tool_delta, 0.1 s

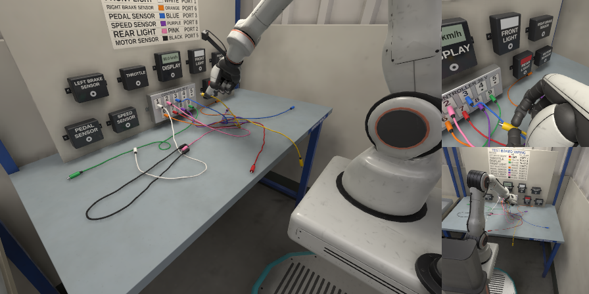R -62 277 862, -52 85 0, 16 10 98, 0, tips 25 52 155, 27 76 157, 9 65 89, -14 61 80, -32 59 72. Base. Camera 422, -1 52 86, 100 2 0

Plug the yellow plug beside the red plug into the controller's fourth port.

R515525506501504527501t503521489i503481488m500500500r500500500l500500500
